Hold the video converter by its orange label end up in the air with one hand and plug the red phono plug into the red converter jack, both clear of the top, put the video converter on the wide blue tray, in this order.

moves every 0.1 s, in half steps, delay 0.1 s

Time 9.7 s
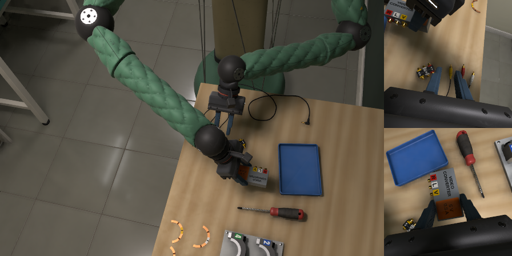C560 R515798370549587489479499402052e405719469 L495797406482582445403495524028e614779491

R498452521502446500500 L447520502509498492500e455446435
R501468514500462500500 L466512502505498495500e470454451
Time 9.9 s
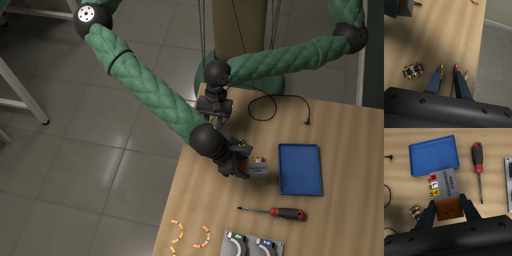C560 R514790373550587501503500400052e406716468 L487800406487585449403499523028e609773483

R502482510500480500500 L487504505504500497500e485472472
hold
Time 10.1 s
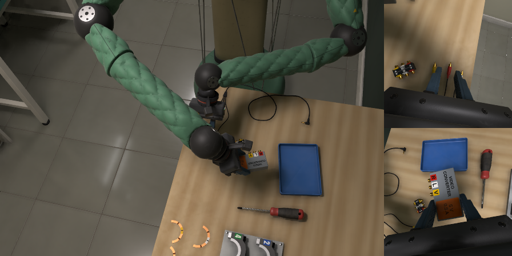C560 R514787374549587509517500402052e407715467 L482802406489586450402500522028e606768477

hold
hold
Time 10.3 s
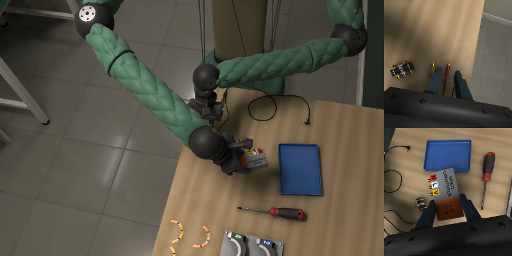C560 R514787374549586510521500402052e408715467 L482802406489587451403501522028e606766476

hold
hold
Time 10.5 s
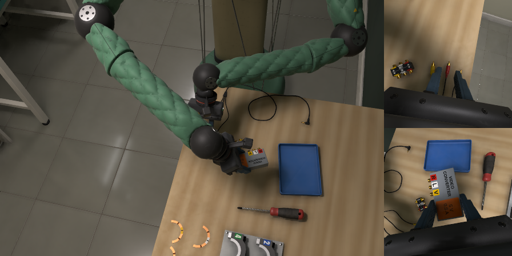C560 R514786375549586510521500402052e408715467 L482802406489587451403500522028e606767476

R504498501
R506498501
hold
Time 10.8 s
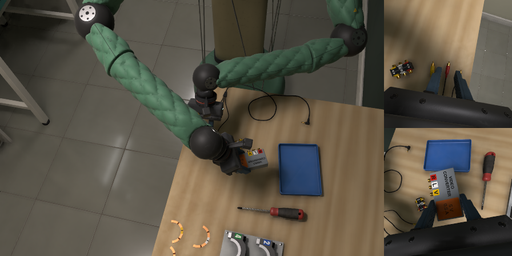C560 R514787374549586510521500402052e408715467 L482802406489587451403500522028e606767476

hold
L502498502
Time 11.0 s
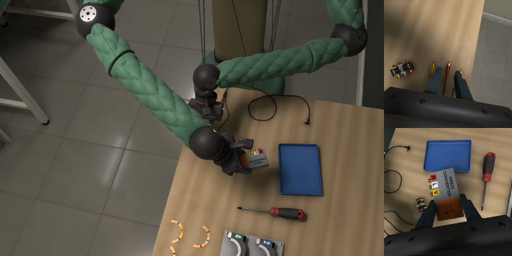C560 R514787374549586510521500402052e408715466 L482802406489587451403500522028e606767476

hold
R502496502 L500502500e497494492
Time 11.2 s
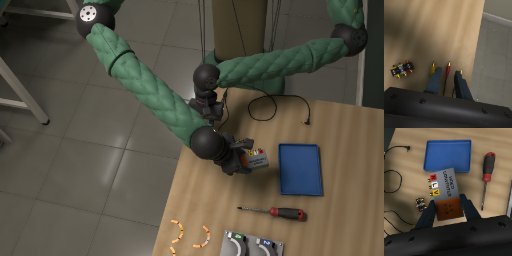C560 R514787374549586510521500402052e408715466 L482802406489587451403500522028e606767476

L500516498e499482484
L499532496500498502500e499480482
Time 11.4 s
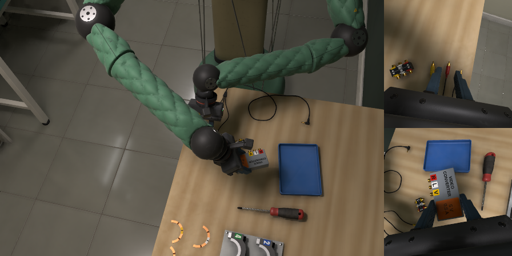C560 R514787374549586510521500402052e408715466 L482803406489587451403500522028e606766476

L497542494e491494494
L496540499e484508503
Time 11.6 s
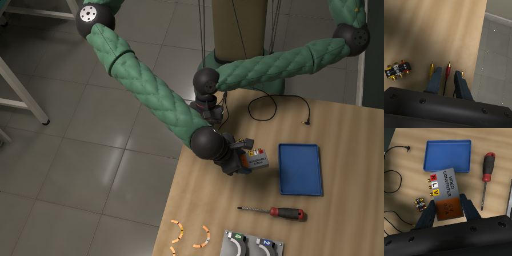C560 R514787374549586510521500402052e408715466 L482807405489587451402500521028e607764474

L498530500
L500514500
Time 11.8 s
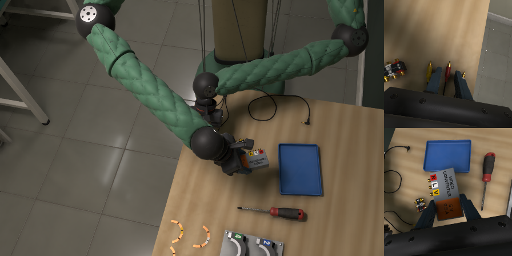C560 R514787374549586510521500402052e408715466 L481812405489587451402500521028e606765475

L502504500500498500500
hold
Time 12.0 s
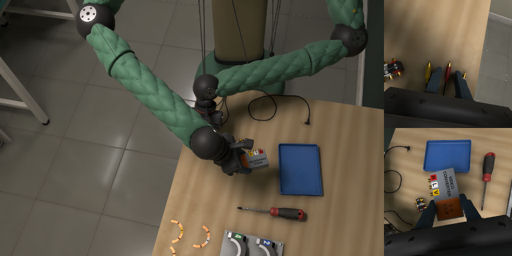C560 R514787374549586510521500402052e408715466 L481813405489587451402500521028e606765475

hold
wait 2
L500496502
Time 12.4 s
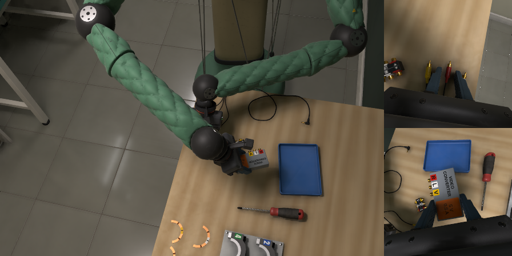C560 R514787374549586510521500402052e408715466 L481813405490587451402500521028e605766475

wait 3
L503494504498500500472
hold
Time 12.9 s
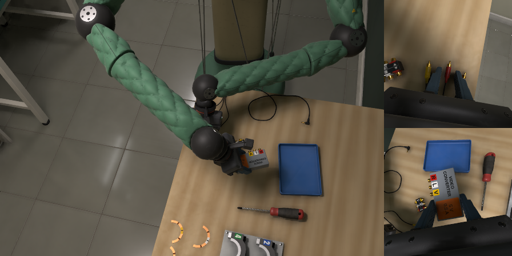C560 R514787374549586510521500402052e408715466 L481813405490587451402500521028e605766475

hold
hold
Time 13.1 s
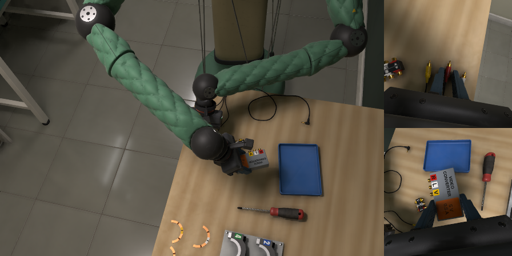C560 R514787374549586510521500402052e408715466 L481813405490586451402500521010e605766475

hold
L500496502
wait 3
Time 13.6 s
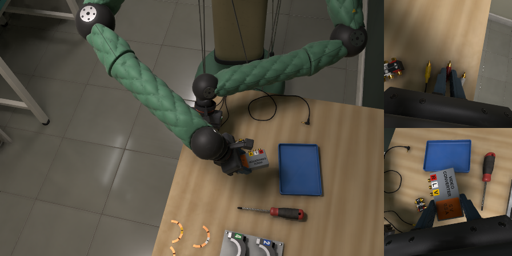C560 R514787374549586510521500402052e408715466 L481813405490586451402500521010e605766475

L502476502500498502500
L506454501501494504500
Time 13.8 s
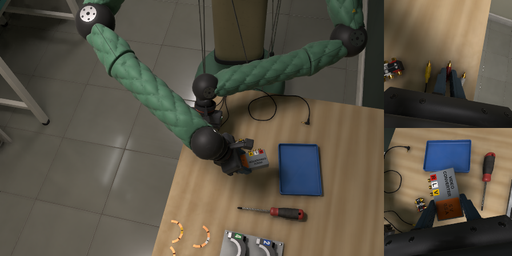C560 R514787374549586510521500402052e408715466 L481813405490586451402500520010e605766475

L526434499501486506500
L553430498501480508500
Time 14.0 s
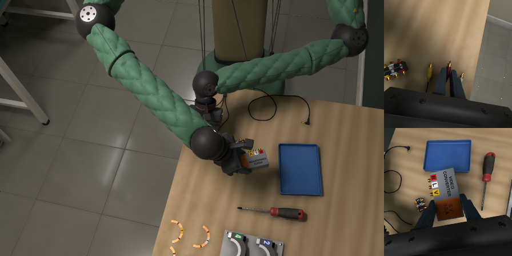C560 R514787374549586510521500402052e408715466 L481807405489586451402498517010e606765474

L577436496500478510500
L589448498499478508500
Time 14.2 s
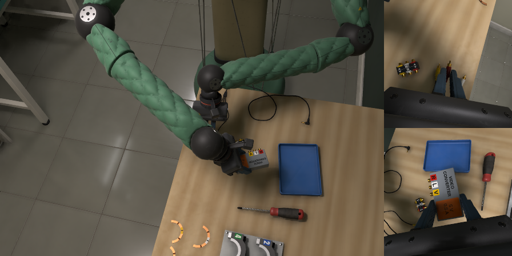C560 R514787374549586510521500402052e408715466 L488800404490586450401495510010e610764475

L593458497499478508500
L592460493499480508500
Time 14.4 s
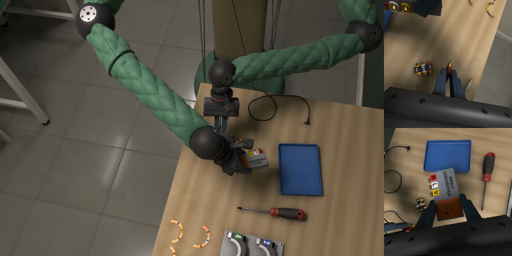C560 R514787374549586510521500402052e408715466 L497795404492586449400491502010e617763476

L596462492499480508500
L594462489501478508500
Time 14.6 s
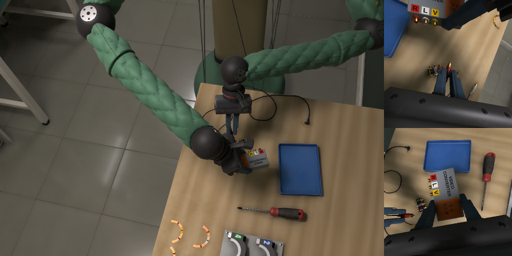C560 R514787374549586510521500402052e408715466 L507791403493585449401488494010e624763479

L578468480501480508500
L562476470499484506500
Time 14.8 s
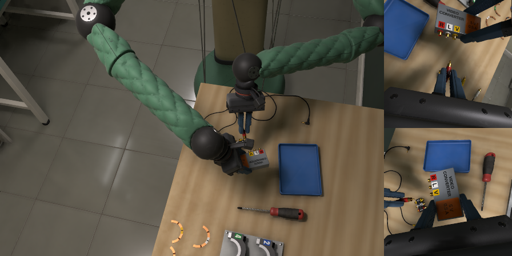C560 R514787374549586510521500402052e408715466 L515788402494585448402486488010e632762481

L537486469499490504500
L516494475500494502500
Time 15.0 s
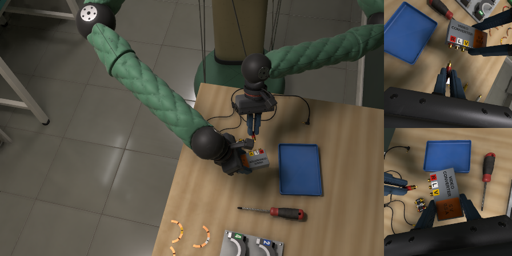C560 R515787374549587510521500402052e408715466 L521786399494585448403483483010e636761482

L502496487
hold
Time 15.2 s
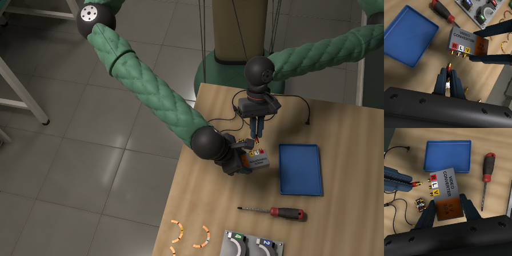C560 R515787374549587510521500402052e408715466 L524786395495586448404482480010e636761482

L500496502
L500496502
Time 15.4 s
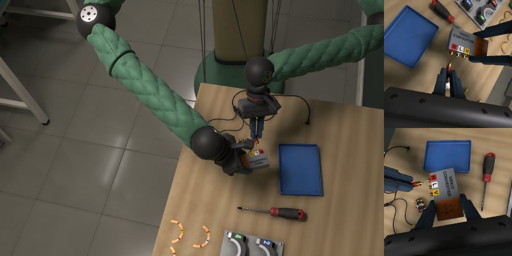C560 R515787374549586510521500402052e408715466 L523785395495585448404482480010e636761482

hold
hold
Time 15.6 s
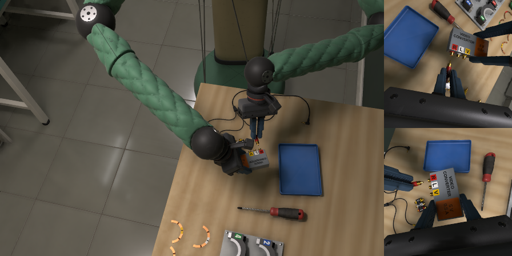C560 R514787374549587510521500402052e408715466 L524785395495585448404482480010e636761482

L498498502
L496498503
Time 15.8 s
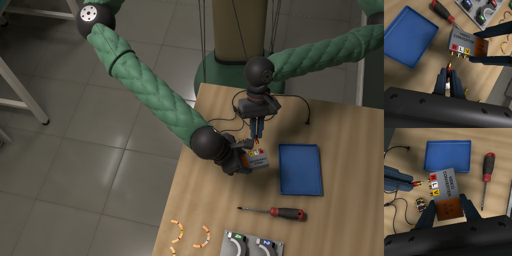C560 R514787374549587510521500402052e408715466 L524785395495585448404482480010e636761482

hold
hold
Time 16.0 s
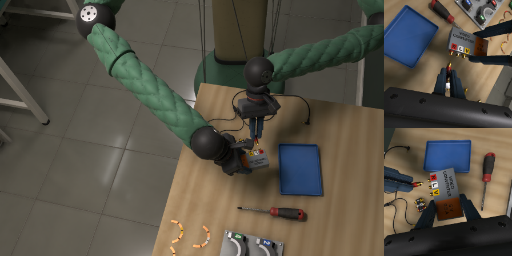C560 R514787374549587510521500402052e408715466 L523786395495585448404482480010e636761482

L500496502
hold
L502496500
L505496493498500498500
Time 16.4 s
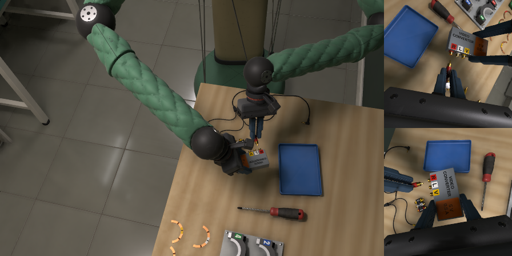C560 R514787374549587510521500402052e408715466 L523785395495585448404482480010e636761482

L506496489496500499500
L506496489
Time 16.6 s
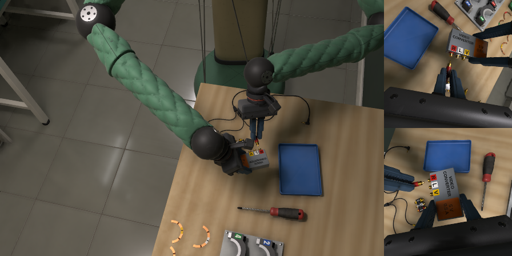C560 R514787374549587510521500402052e408715466 L524785394496585447404483480010e636761482

L504496491
L502496491
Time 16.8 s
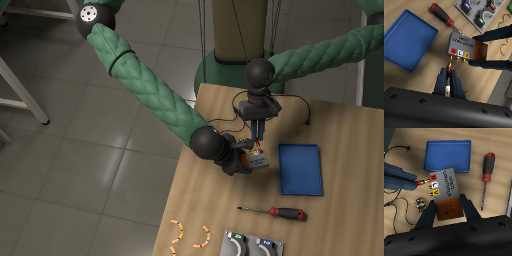C560 R514787374549587510521500402052e408715466 L524785393495585447404482480010e636760482

L501496492e492492489
L502496491
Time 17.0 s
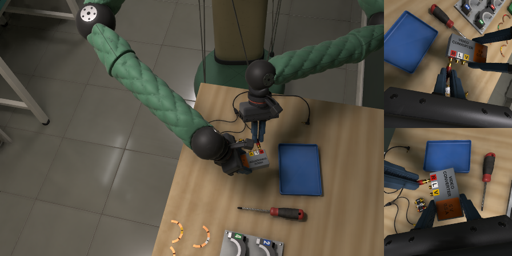C560 R514787374549587510521500402052e408715466 L524785391495585447404482480010e636760481

R501496504500498500500 L502496489
L504498487
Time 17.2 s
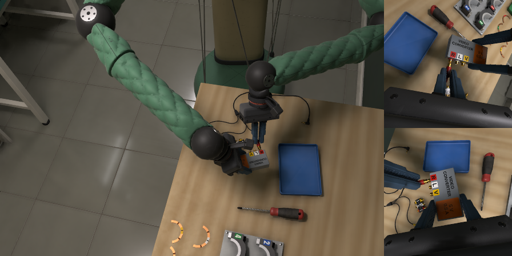C560 R514787374549586510520500402052e408715466 L525785391495585447404482480010e636759481

R499498506502494500500 L503498485
R499498508 L503498485496498501500
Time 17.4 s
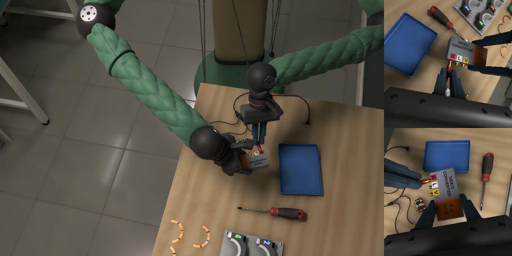C560 R514787374549587509520499402052e408715466 L525785389495585447404483480010e636759480

R500498510502492502500 L505498485
L505496485
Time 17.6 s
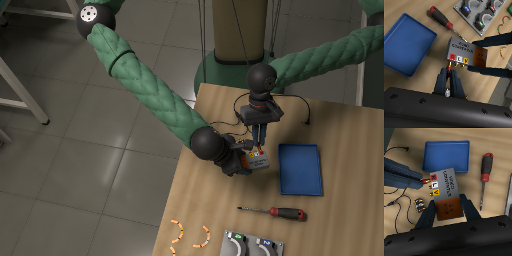C560 R514787373550586509520499402052e408715466 L525785389495585447404482480010e636759480

R500498512504490501500 L505496485
hold
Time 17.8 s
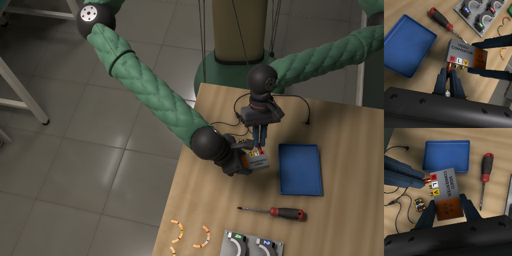C560 R514786373549587510520499402052e409715466 L525785388495585447404482480010e636758480

hold
L503498493496500499500
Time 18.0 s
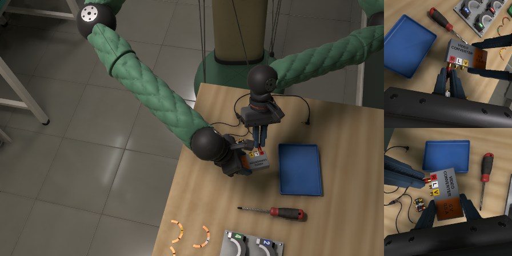C560 R514786373549587510521500402052e409715466 L525785387495585447404482480010e635758480

hold
hold
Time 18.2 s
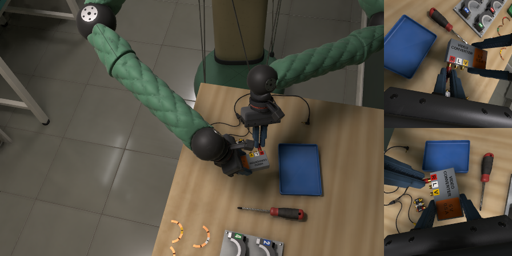C560 R514787373549587510521499402052e409715466 L525785387495585447404482480010e636758480

hold
R500498512502494500500 L502498500
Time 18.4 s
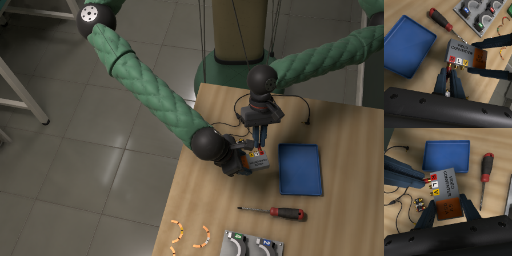C560 R514786373549587510521499402052e409715466 L525785387495585447404482480010e636758480

R500498512502498500500 L501498506498498500500
L500498510
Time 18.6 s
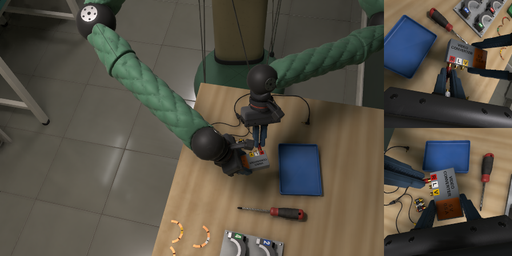C560 R515787374549587510521499402052e409715466 L525785388495584447404482480010e636758480

R499498506500500500500 L498496511500500500500
hold
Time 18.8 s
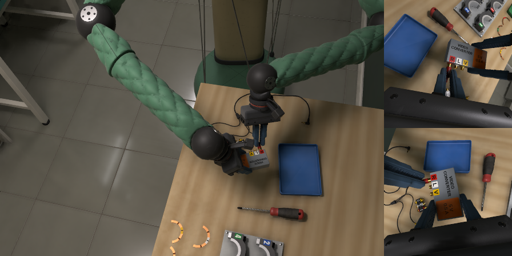C560 R515787374549586511521500402052e408715466 L525785389496584446404482480010e636759480

hold
L499498504
hold
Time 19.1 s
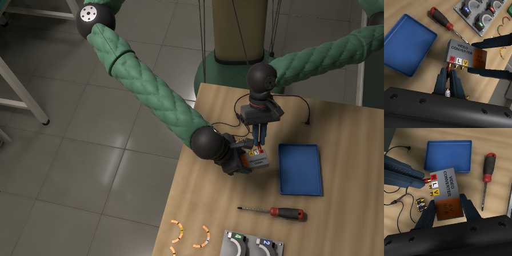C560 R514787375549586511521500402052e408716466 L525785389496584447404482480010e636759480

L499498506500500500516
L499496506
hold
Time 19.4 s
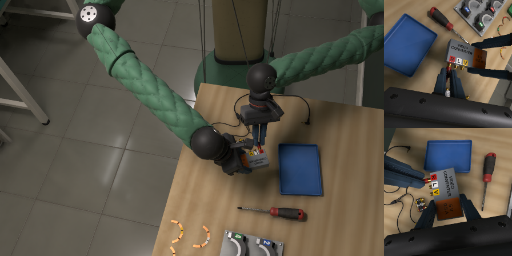C560 R514787375549586511521500402052e408716466 L525785389496584447404482480010e636759480

hold
hold
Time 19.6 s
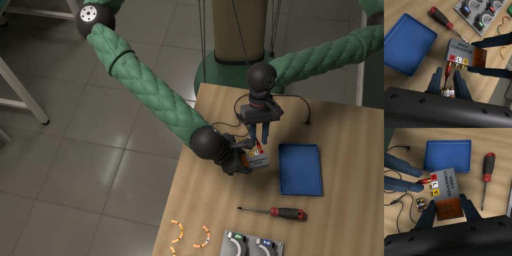C560 R514787374549587510521500402052e408715466 L525785389496584447404482480026e636759481

hold
L501494504
L501476514
R505496503500502500500 L502458532
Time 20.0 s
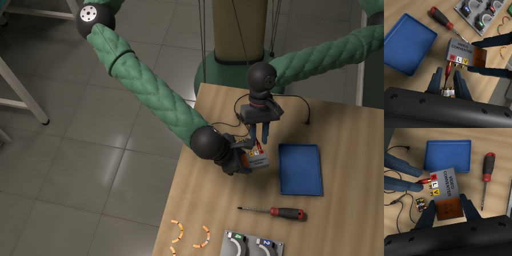C560 R514787374549587510521500402052e408715466 L525785390496585447404482480026e636759481

R520500507500504500500 L506448566501498496500
R541506511500508500500 L508452596503496493500
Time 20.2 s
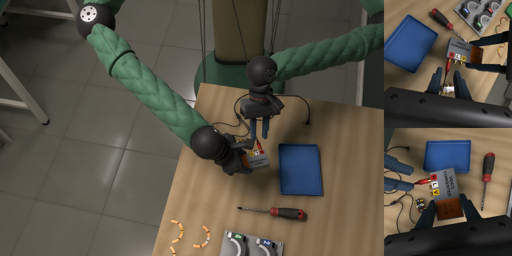C560 R515787374549587510520500402052e408715466 L525780394496584447404483480026e637758481

R566514514500512500500 L509466612504494491500e523474492
R584518517500516500500 L510480620504494489500e539432470
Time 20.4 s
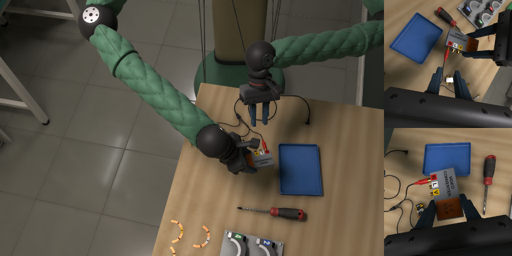C560 R518788375549587509518500402052e410716466 L526776401498585447404485479026e639758481

R593522517498518500500 L511486616504494489500e539408458
R593522517498518500500 L512490610504494489500e527410456
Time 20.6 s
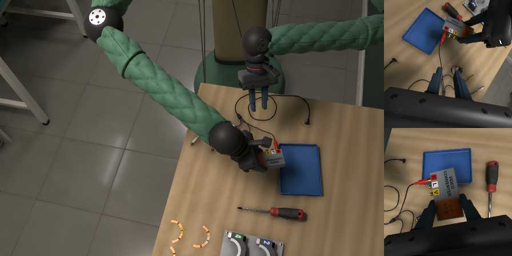C560 R530791377550587505510500401052e414717464 L527774417503585448404489476026e643752479

R593524517500518500500 L508492586505494493500e513428463
R588526516500518498500 L505494558505496495500e505448473
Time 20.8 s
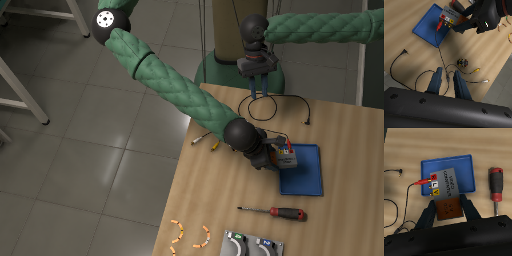C560 R539793378550587502504500400052e419718463 L529773427507586449404493474026e647742475

R574538507500516498500 L501496528e499470484
R560548497500512500500
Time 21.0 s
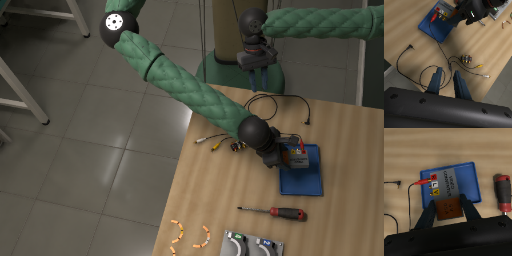C560 R549797380550587499498500400052e425720461 L529773432509586450404494473026e648737472

R537544491498508500500
R517528493
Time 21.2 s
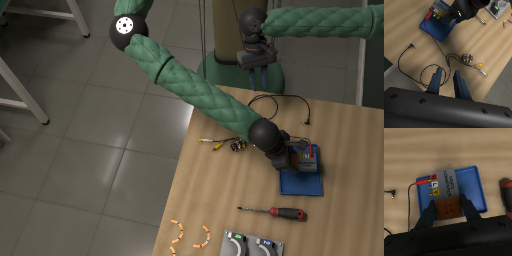C560 R555803379550587497494500400052e432723460 L529773432509586451404494473026e648735472

R502514498
hold
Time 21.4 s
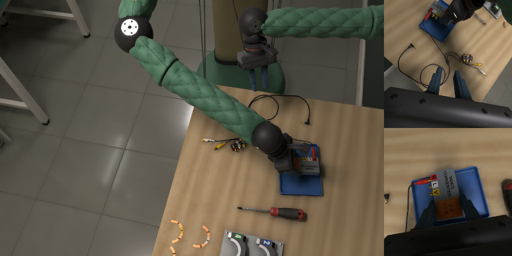C560 R556806378550587496493499400052e435725460 L529773432509587451404494473026e648735471

R498496502500502500500 L497496505
R498494502
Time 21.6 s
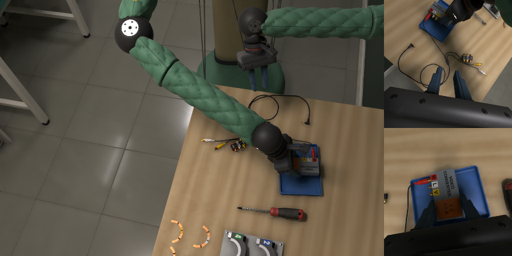C560 R556806378550587496493499400052e435725460 L529773432509587451404494473026e648735471

hold
hold
